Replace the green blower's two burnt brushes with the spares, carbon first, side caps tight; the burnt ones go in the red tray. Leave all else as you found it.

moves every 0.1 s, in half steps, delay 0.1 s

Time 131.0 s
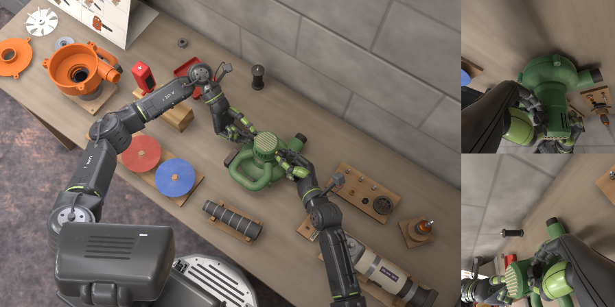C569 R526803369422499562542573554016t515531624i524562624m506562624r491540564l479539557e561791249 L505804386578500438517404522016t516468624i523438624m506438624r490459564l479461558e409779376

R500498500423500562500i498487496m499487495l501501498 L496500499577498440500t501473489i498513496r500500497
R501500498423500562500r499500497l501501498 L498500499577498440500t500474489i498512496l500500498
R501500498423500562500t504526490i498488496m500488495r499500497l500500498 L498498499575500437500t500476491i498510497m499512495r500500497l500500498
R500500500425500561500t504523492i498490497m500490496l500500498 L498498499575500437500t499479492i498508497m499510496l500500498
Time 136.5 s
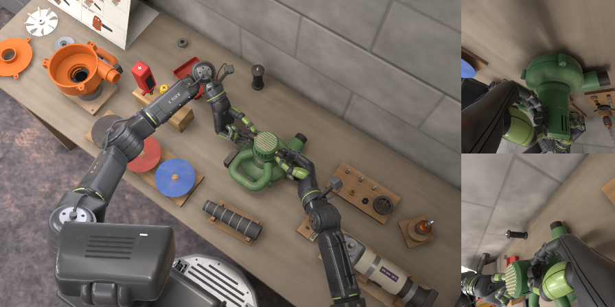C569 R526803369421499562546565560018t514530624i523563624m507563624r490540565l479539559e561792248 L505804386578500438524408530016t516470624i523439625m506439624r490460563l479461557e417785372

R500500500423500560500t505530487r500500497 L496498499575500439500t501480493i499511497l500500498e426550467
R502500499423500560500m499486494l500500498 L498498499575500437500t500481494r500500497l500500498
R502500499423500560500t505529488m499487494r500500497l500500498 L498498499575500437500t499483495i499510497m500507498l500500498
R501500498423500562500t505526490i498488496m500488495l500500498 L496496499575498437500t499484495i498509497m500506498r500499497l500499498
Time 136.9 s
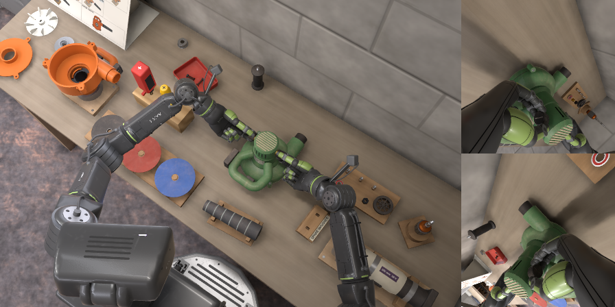C569 R526803369422500562509599512015t514532623i523562624m506562624r490540561l479540556e563786259 L505804386578500437481405476016t517470624i524439625m506439624r490460560l479460554e401795366

R501500498425500563500t505524491i499489497m501489496r500501497l500501498 L496496499575498439500t499486496i498508498m500505498l500499498
R501500498428500560500t504522492i499490497m500490496r500501497l500501498 L497496497572498440500t499489497i498507498
R501500498431500556500t504521493i499491497m500491496l500501498e477482570 L497498497568500441500t499490497m500504498r499499498l500499499e511556430
R499500498434500553500t504519494i498492497m499491496r500501498l500501498 L499498498565500444500t499492498i499507498l500499499
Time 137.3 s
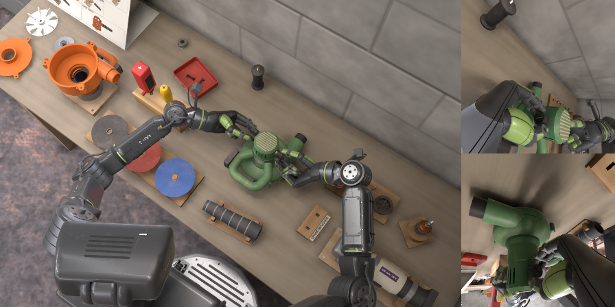C569 R526804370421500562467585458015t514532624i524562625m506562625r490541558l478541553e560783274 L505804386578501438447448433016t516469624i524439626m507437625r490459558l479459552e393805354

R499500498437500550500t504516495i499493498m500493497 L499498498562498448500t499494498i499506498m500504499e566554420
R499498498456500537500t504515495i499494498r500501499 L499498498544498463500r500498499e566540434
Rt503515495r499501499 L499500498520498483500t500493498
Rt503516495i498493498 Lt501491498
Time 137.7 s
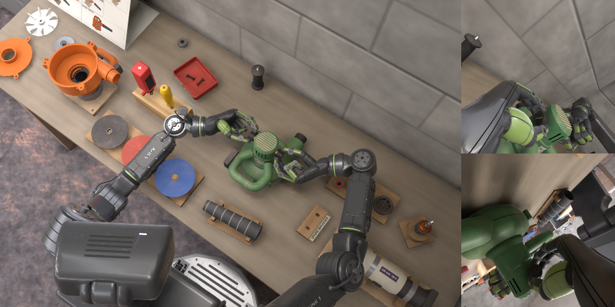C569 R526804370421500562444543429016t515532624i524562625m506562624r490542556l478542551e554780287 L505804386578500438438500422017t515470624i524439626m507437625r490458556l478458551e403816339

Rt503518494i498492497m500492497r499501499 Lt501489497i499506498m499505498
Rt502517494m500493497r500501500 Lt501490497
Rt501508498i500496499m500497499 L499498498498502501500t500496499i499503499m500502499
R499500498502500499500t500499500i501500500m500501500r500499500 L499498498495502503500t500501500i500499500m501499500
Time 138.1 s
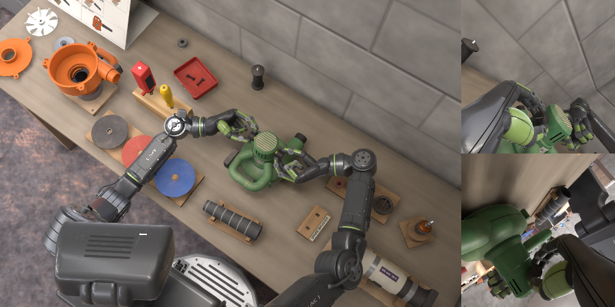C569 R526804370421500562444542429016t515532624i523562625m506562624r490543556l478542551e554780287 L505804386579500438438503421017t515470624i524439626m506438625r490457556l478458551e404816338

R499500498508500494500t500497500i501503500m500503500r500499500 L498498499494500505500t500503500i500497500m501497500
R499498498511500491500t500496500i500505500m500505500 L499498498491500508500t500505500i500496500m500496500
R501498498528500477500t500495500i500507500m500506500r500499502l500499501 L499498498472500523500t500507500i500491500m500493500r500501502l500501501
R500498500550500459500t500495500i500504500r500499506l501498505 L498496499450500541500t500504500i499492500m500495500r500502506l501502505
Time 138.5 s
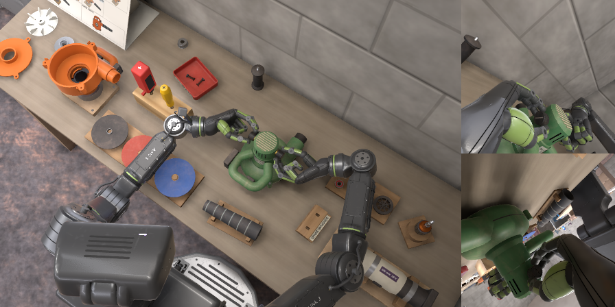C569 R526804369421500562446547431022t515528624i524565625m506565624r490542556l478542551e555781286 L505804385578500438438497422022t515473624i524436626m507435625r490457556l478458551e403816339

R499496498564500446500t500497500r500499505l500499503 L498496499436500552500t500501500i500496500m500497500r500501504l500502504e473462563
R499496498572500442500l501499506 L500496500428500558500r500503505l501502506
R501496498574500441500i500501501m500500501r500500502 L501498498425500561500i500501500r500502504
R501498498577500440500r500500502l501499504 L500498500423500562500l501501504
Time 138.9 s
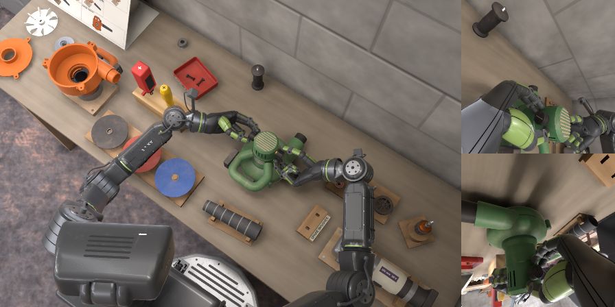C569 R526804370421500562470587461030t515524624i524569625m506569625r490541561l478540555e561783273 L505804385578500438448444435032t515476624i524430626m507430625r490459561l478460556e397809351

R499498498577500440500r500500502e512514431 L499500502423500562500r500500502
R499496498575500439500r500500502 L500498500425500563500r500500502
R499496498575500439500r500500502 L501496498425502563500r500499501e570450544
R499498498577500440500r500500502 L501498498425502561500r500499501
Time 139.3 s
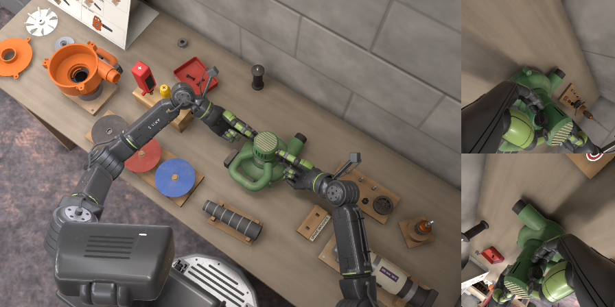C569 R526804370421500562513598517031t515524624i524570626m506569626r490541564l479539559e564786258 L505804386579500438485403481031t515476624i524430626m507430625r490461565l479461559e404797364

R499498498577500440500 L501498496425500561500r500499501
R498496499577500440500 L499498496425500563500
R496496499561502449500e485522475 L497498495439502551500e571442519
R499498498531502474500 L497498497469502526500
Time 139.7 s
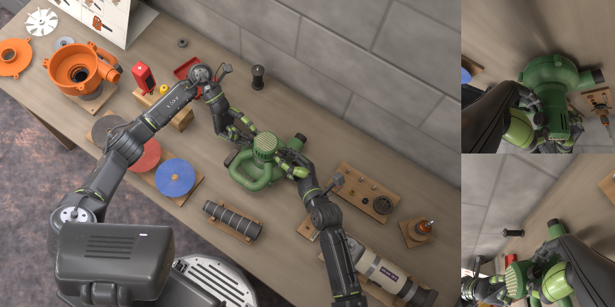C569 R526803369421500561550558565031t515524624i524570626m506569626r490540565l479539559e561793247 L505804386579500438529412537031t515476624i524430626m507430625r490460566l479461560e421786371

hold
hold
hold
hold
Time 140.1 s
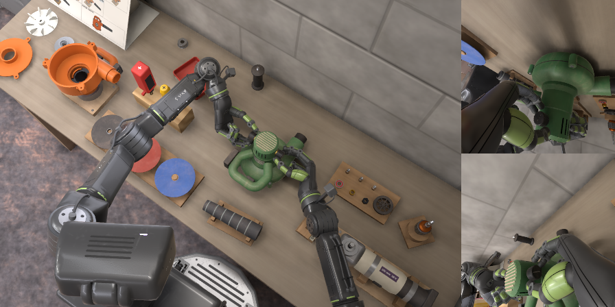C569 R526804369421500562556542571031t515524624i524570626m506569626r490540566l479539559e560793246 L505804386578500437539422548031t515476624i524430626m507430625r490460566l479461560e425782372

R498498499
R498498501 L500500500
R498498501502500501500
L498498499
hold
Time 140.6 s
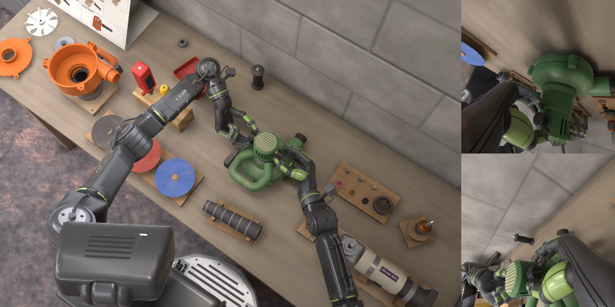C569 R526804370421500562556542571031t515524624i524570626m506569626r490540566l479539559e560793246 L505805386578500438539421548031t515476624i524430626m507430625r490460566l479461560e425782372

hold
R497496497498500501500t500504501i500494500m500495500 L497496497501498498500t500496500i500506500m500505500
R497496497495500503500 L495494496503498497500
R497496497495498503500t500504500i500493500m500494500 L495496496504498495500t500496500i500506500m500505500
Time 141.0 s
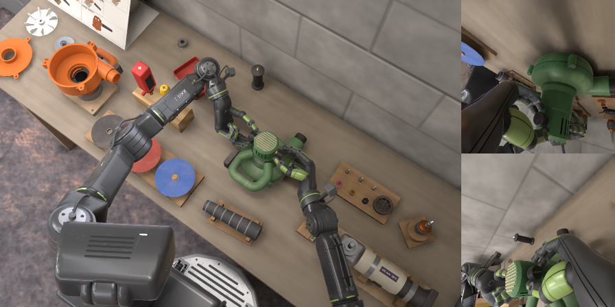C569 R526803369421500562556543571027t515525625i524568626m506567626r490540566l479539559e560793246 L505804386579500438538421548027t515474624i524433626m507432625r490460566l479461560e425782372

R497498497495498503500t500506500i500495500m500495500 L497496497506498495500t500496500i500505500m500505500
R498498499492500506500t501510497i499495498m500496498 L498498499508500494500t500496500
R498498499486502512500t502518494i498492497m500492496r500500497l500500498 L498498499514500488500t500495499i499504499m499503499
R498498499464500531500t502519494i498492497m499492496 L499498498538500470500t502482494i498510496m499508496r500500497l500499498
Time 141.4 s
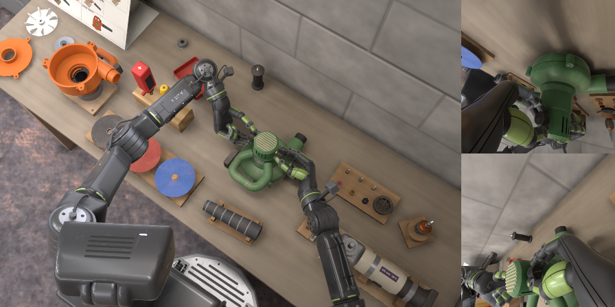C569 R526803369421500561553550568018t515530624i524562625m506563625r490540565l479539559e561793246 L505804386579500438534417544019t515471625i524437626m507437626r490460566l479461560e422784372

R500498500439500551500t502518494r500500497l501500497 L498498499563500450500t503473489i498514494m499512493l501500497
R501498498426500559500t502521493i499490497m499491496r500500497 L498496499574500441500t502477491i498512495m500510495r500500497
R501498498423500560500l501501498 L498498499575500439500t501478492i498513496m500510496r500500497l501500497
R501500498423500560500t503521493m500490497r500500497l500500498 L498498501575500439500r500500497
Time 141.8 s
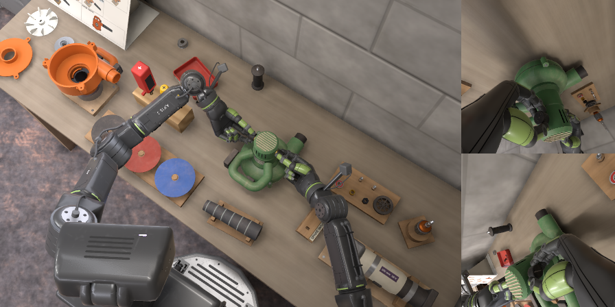C569 R526803369421499562528589537016t514531624i524561625m506562625r490540562l479539556e563789252 L505804385579500438501400501015t516469623i524438625m506439624r490460563l479461557e409790369

R501500498423500560500t503520493m500491497l500500498 L498496501575498439500l500500498e444552452
R501498498423500560500t504519494i498492497r500501497l500500498 L498496499575498437500t500480493i498512496m499509497r500500497l500500498
R501498498423500560500t503517495i498493498m500493497l500501498 L498496499575498439500t500482494i498511496m500508497l500500498
R499498498426500559500t503515495i498494498r500501498l500501498 L498496499574498441500t500484495i498510497m500507497r500499497l500499498
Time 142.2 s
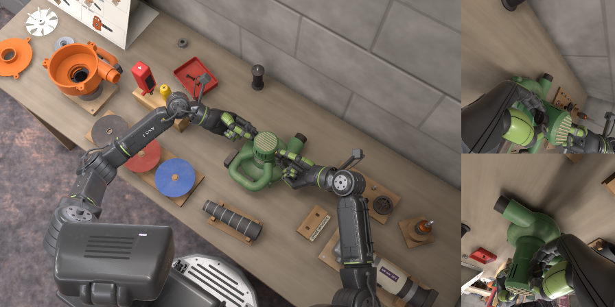C569 R526804370421500562485597481015t514531624i524561625m506562625r490541559l479540554e563784266 L505804386579500438459424449015t515469624i524439625m506438625r490460560l479461554e397801359

R499498498428500560500t503513496m500495497r500501498l500501498 L497496497572500440500t500487496i499509497m500506497l500499498
R499498498431500556500t503512497i499494499m500495498 L497496497569500444500t500488497i499508498m500506498e527550431
R499498498434500553500i499494498r499501499l500501499 L499494498567498445500t500489497r499499499l500499499e564554419
R499496496453500538500t502513496m500494498r499501499 L499496498548498458500r499499499e568542433
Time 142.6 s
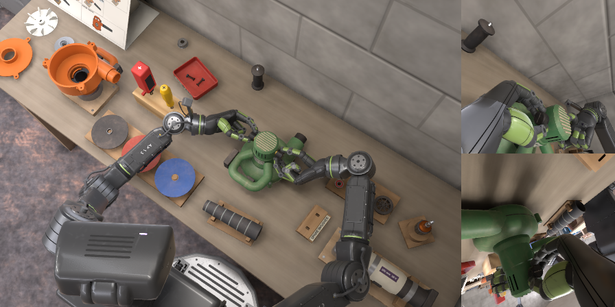C569 R526804370421500562450559436016t515531624i524562626m506563625r490542557l478541551e558781281 L505804386579501438439482423016t515470624i524439626m506438625r491459557l479460552e396812346

R499496496480500519500t502512497 L499498498523500480500i499507498m500506498l500499499
Rt502511497 Lt502489497i499505498m500505498r500499499l500499499
Lt501490497m500504498
R499498498t501511497i499494498m500495498r500501500 Lt501492498i499504498
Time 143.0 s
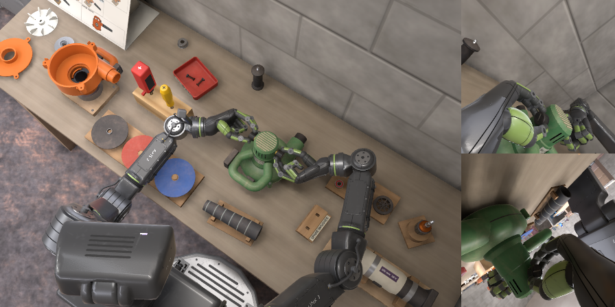C569 R526804370421500561444541428016t515531624i524562625m506562625r490542556l478542551e554781287 L505804386579500439439503421016t514470624i524439626m506438625r490458556l478458551e405817337

R499498498502500499500t500505498i499497499m500498499 L499496498498500501500t500496499i500502499m500502499
R499498498503500497500t499500500i500501500m500501500r500499500 Lt500501500i500500501m500500501
R499498498506500493500t500498500i500503500m500502500r500499500 L497496497494500505500t500502500i500498500m500498500
R499498498511500491500t500496500i500504500m500504500 L499496498489500507500t500504500i500496500m500496500
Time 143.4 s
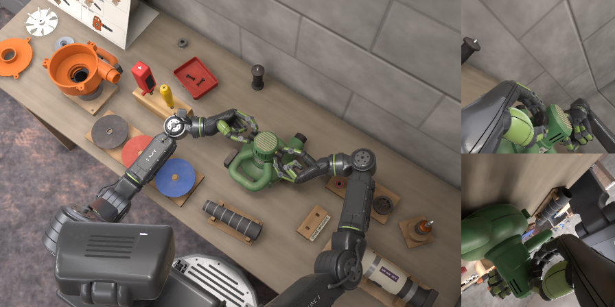C569 R526804370421500561445544429019t515530624i524563625m506563625r490542556l478542551e554781287 L505804386579500439439501421019t514471624i524438626m506437626r490458556l478458551e404817337

R499498498525500478500t500494500i500507500m500507500r500499502l500499501 L499498498475502522500t501507500i500491499m500493499r500502502l500501501
R499498498547500462500i500505500r500499504l501497503 L499498498453502538500t501504500m500493500r500501504l501502505e472476544
R501498498563500450500m500503500l501498505 L498498499437500550500i500495500m500496500l500501504
R501498498572500442500t500499500r500499507l501499503e531506430 L500498500428500558500m500499500r500501507l501502504
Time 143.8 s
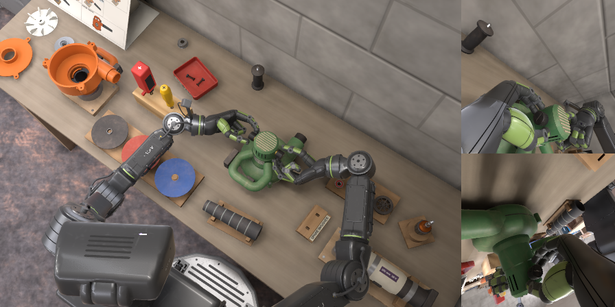C569 R526804370421500561456570444031t515524624i524569625m506570625r490541559l478539553e557781281 L504804385579499438441469425032t515477624i524430625m506430625r490459559l478460553e400814342

R501496498575500439500l500500502 L500498500425500561500i499501500m500501500r500501505l500501505
R499498498575500439500l500500502 L500498500423500560500r500501505e527452564
R499498498577500440500r500500502 L500498500423500562500
R499496498577500440500r500500502 L501498498423502562500
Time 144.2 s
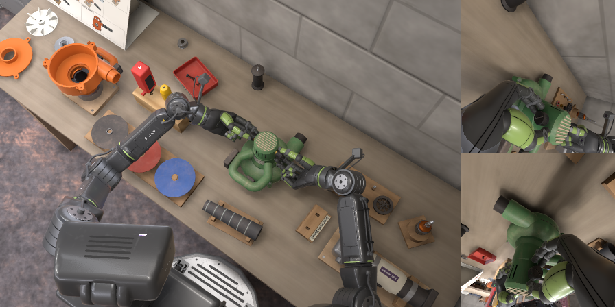C569 R526804370421500562496600494031t515524624i524570625m506570625r490540565l478539557e563784266 L505804386579499439468414460031t515476624i523430625m506430625r490460565l478461559e399804356

R499496498575500439500l501500502 L499498498425502563500
R499498498575500439500 L499498498425500561500
R499498498577500440500 L499498498425500561500
R498496499577500440500l500500501e483528459 L499500496423502560500
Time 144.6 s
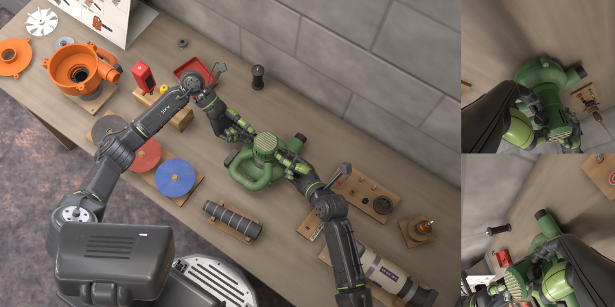C569 R526804369421500561538579548031t515524624i524570625m506570625r490540566l479539559e563789253 L505804386579500439511402515031t515476624i523430625m506430625r490460566l478461559e411793367

R498498499566500449500 L499498498436502552500e572440524
R499498498536500471500 L499498498466500529500
hold
hold
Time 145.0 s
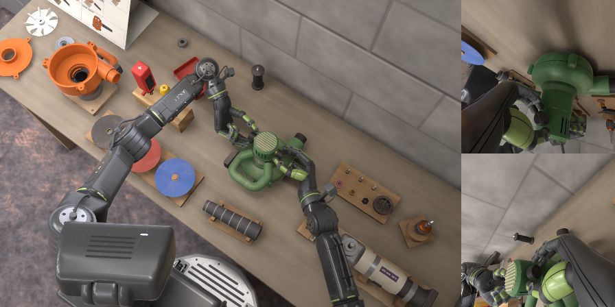C569 R526803369421501561556542572031t515524624i524570625m506570625r490540566l478539559e560793246 L505804386579500439538421549031t515476624i523430625m506430625r490460566l478461559e424783372

L496498499501500498500
hold
hold
R498498499499500502500t500505500i500495500m500495500 L501498498502500499500t500496500i500504500m500505500
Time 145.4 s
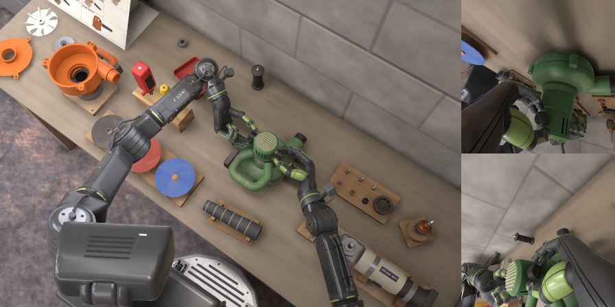C569 R526803369421500561556542571031t515524624i524570625m506570625r490540566l478539559e560793246 L505804386579500439538421549031t515476624i523430625m506430625r490460566l478461559e424783372

R498498499497500503500 L498498499503500497500
R498498499497500503500i500495500m500495500 L496498499505500497500t500496500i500504500m500505500
R498498499496500505500t500504500i500495500m500495500 L498498499506500495500t500496500i500504500m500505500
R498498499492500506500t501500500i499500500m501500500 L499498498508500494500i500504500
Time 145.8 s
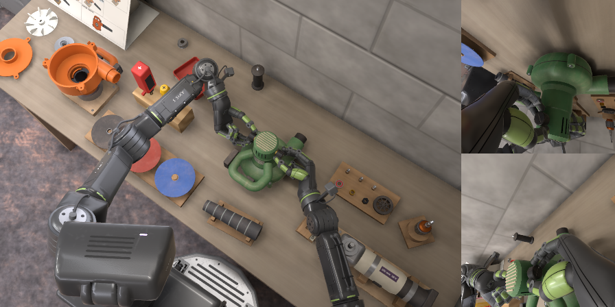C569 R526803369421500561555545571022t515528624i524565625m506565625r490540566l479539559e560793246 L505804386579500439536419546023t515472624i523435625m506435625r490460566l478461559e423783372

R498498499484500512500t501510497i499496498m500496498r500500498l500500499 L499498498514500488500t500496500
R498498499462500530500t502522493i498491497m499492496r500500497l501500498 L498498499538500470500t501486496i499506498m499507497r500499499l501500499
R500498500439500549500t504531487i498486495m499487494l501501497 L498498499561500451500t503471489i498512495m499513493r500500497l501500497
R502498501426502557500t505532486i498486495m499487494r500500497 L498498499572500440500t503468486i498515494m499515492
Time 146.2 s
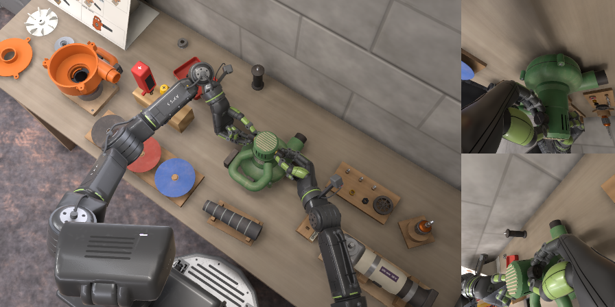C569 R526803370421499561545567559016t514531624i523562624m506562624r490540564l479539558e561792248 L505804386579500438522407528017t516470624i523438625m506438625r490460565l479461559e418786371

R502500501423502560500r500500497l501501498 L498498499575500439500t502473489i498512496m500513494r500500497
R502500499423500562500t505530487i498486495m500487494r500500497l500500498 L498498499575498439500i498513496r500500497l501499498
R502500499423500562500t505529488m500488495r500500497l500500498 L498498499575498439500t500475490i498513496l501499498
R502500501423500562500t504526490i498488496m500489496r500500497l500500498 L498498499577500440500t500477491i499512496m500512495r500500497l501499498
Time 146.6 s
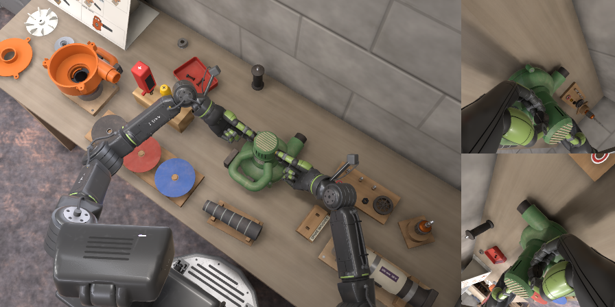C569 R526803370421499562507599510015t514532623i523561624m506562624r490540561l479540555e564787259 L505804385579500438479406474015t517468624i523438625m506439625r490460561l479460555e402796365

R502500499423500562500t504523492i498490497m500490497l500501498e490476574 L498496499577500440500t499480493i499510497m500510496r500500497l500500498e468552438
R501500498426500559500t505520493i499491497m500491497r500501497l500501498 L498496499572498440500t499483494i499508497m499509496l500500498
R501500498428500558500t505516495i499493498m500493497l500501498 L498496499570498440500t499487496i499507498m499508497r500499498l500500498
R501498498431500556500t505514496i499494498m500494497 L498496499569500444500t499488496i499506498m500507497l500499498
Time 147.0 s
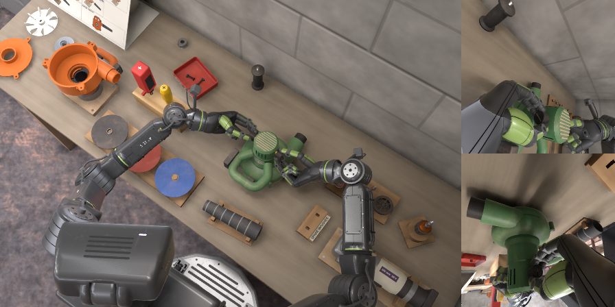C569 R526804370421500562465583456015t513531624i524561625m506562625r490540558l478541552e561782273 L505804385579500438446451432015t516468624i524438625m506438625r491460558l479460553e395806353

R501500498434500553500t504513496r500501499l500501499 L498496499566500449500r499499498e550548431
R501498498450500541500m500495498 L499496498549498461500r499499499e559540436
R501498498475500520500t503515496i499493498m499493498r499501499 L499498498525498478500t500486496m500508497l500499499
Rt504517494i498491497m499492497r499501499 Lt501483495i499507498m499509497r500498499
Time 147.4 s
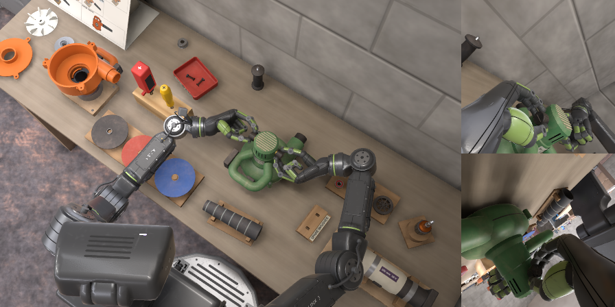C569 R526804370421500561445543429016t514531624i524562625m507562625r490541557l478542551e554780287 L505804385579500439439500421016t515469624i524439625m507438625r490459557l479459551e403816339

Rt504519493i498490496m499491496r500502499 Lt501482494m499510496
Rt504516495i498491497m500493497
Rt501508498i500496499m500496499r500501500 L498496499498500501500t500491498i499504499m500505498
R499500498502502499500t499500500i501500500m500500501r500499500 L498496499497500503500t500501500i499500500m501500500r500501500
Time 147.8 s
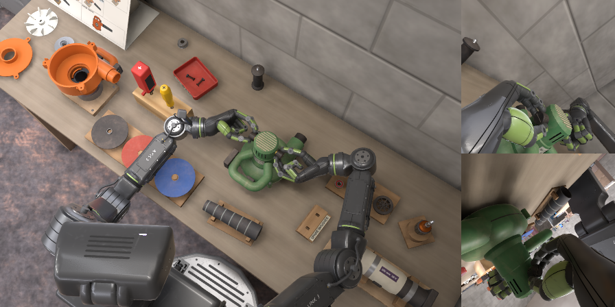C569 R526804370421500561445542428016t515531624i523562625m506562624r490543556l478542551e554780288 L505804385579500439439502421016t514469624i524439625m506438625r490457556l478458551e404817338

R499500498506502495500t500498500i500502500m500502500 L498498499494502505500t500502500i500498500m501498500
R499498498511500493500t500496500i500504500m500504500 L499498498491502508500t500504500i500495500m500496500
R498498499525500480500t501495500i500506500m500507500r500499502l500499501 L499498498476500518500t501505500i500493500m500493500r500501502l500501501
R498498499545500461500t501495500m501507500r500497503l501498505 L499498498454500536500t501505500m500493500r500501504l500501503
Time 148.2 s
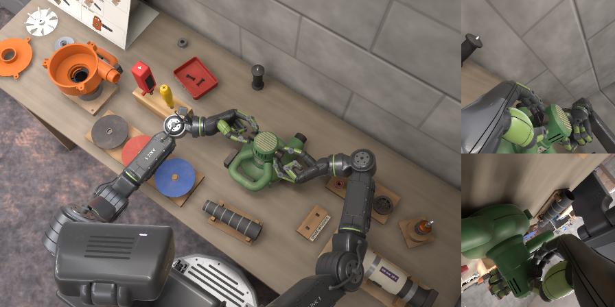C569 R526804370421499562446549432022t514528624i524565625m506565625r490542556l478542551e555780286 L505804385579500438438494421022t514473624i524435625m506435625r490458556l478458551e403816339

R499496498561500449500m501504500r500499506l500499503 L499498498439500551500t501503500m500496500l501502506e470462560
R499496496571500444500r500499504l501498504 L498496499431500556500r500501506l500501504
R501498496575500439500r500500503l501498503 L500498500426500559500
R501498498575500439500r500500502e521510431 L500498500423500560500r500500504l500500502
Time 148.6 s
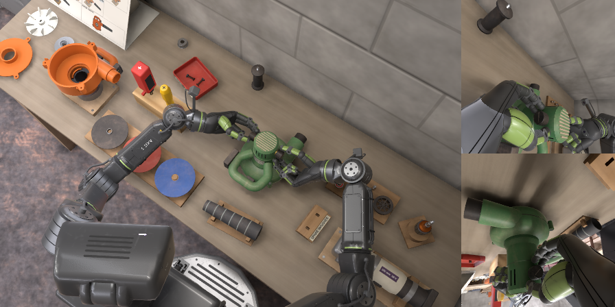C569 R526804370421500562473590466031t515524624i524569625m507570625r490540561l478540555e561782274 L505804385579500438451440437031t515476624i524431625m506430626r490460562l478460556e397809350

R498496499577498440500r500500502l500500502 L500498500423500562500r500500502
R499498498575498439500r500500502 L499498498425502561500r500500502
R499496498575500439500r500500502l500500501 L499498498425502561500l500500502e566452545
R499496498577500440500r500500502l500500502 L499498498423500560500
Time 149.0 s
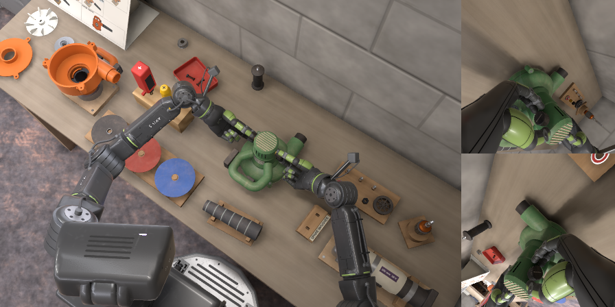C569 R526804370421500561517596522031t515524624i524569625m507570625r490540564l479539558e564785259 L505804386579500438488402485031t515477624i524431625m506430626r490460565l478460557e403798363

R499496498576500441500 L501498496423500560500r500500501
R499498498576500441500e481530459 L501500498425502561500l501500501
R498498499568502447500 L499498496436502554500e575440522
R498498499538502470500 L497498497464500531500
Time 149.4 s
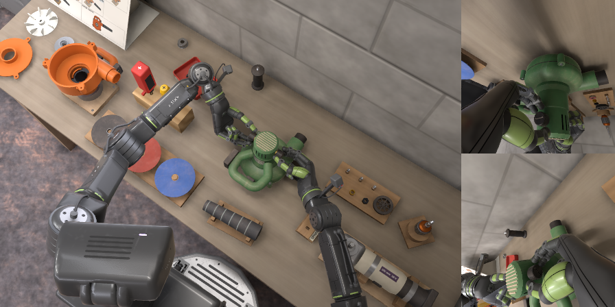C569 R526804369421500561551554567031t515524624i524569625m507570625r490540566l478539560e561792248 L505804386579499438531414540031t515477624i524431625m506430625r490460566l479460559e419787370

L496498499489500509500
hold
R499498498500500500500
R499498498
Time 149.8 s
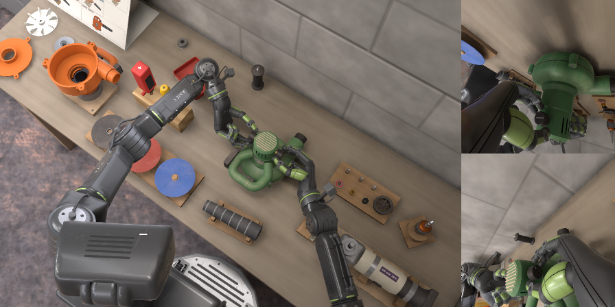C569 R526803370421500561556542571031t515524624i524569625m507570625r490540566l478539560e560793246 L505804385579500438538421549031t515477624i524431625m506430625r490460566l479460559e424783372

L499498498500500500500
Rt500504500i500496500m500495500 Lt500496500i500504500m500505500
R498498499498500501500 L498500499502500499500
R498498499497500503500m500495500 L498500499505500497500t500496500i500504500m500505500
R498496499497500503500t500503500i499496500m500495500 L498498499505500497500t500496500i500504500m500506500
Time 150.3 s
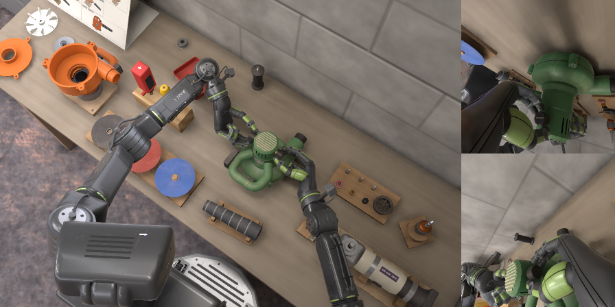C569 R526804369421500561555543571025t515526624i524566625m507567625r490540566l478539560e560793246 L505804386579500438538421548026t515474624i524433625m506433626r490460566l479460559e424783372

R498498499494500505500t500503500i500496500 L498498499506500495500i500504500
R499498498491500508500t500501500i499500500m499500500 L499498498509500492500t499500500i500499500m500501499
R499498498481502515500t501514496i499495498m499495497r500501499l500501499 L499498498519500485500t501488497i499504499m500505497r500500498l500500499
R498498499456500535500t503529489i498488496m499488494r500500497l501500497 L498498499542500465500t502475491i498510496m499510494r500500497l500500497
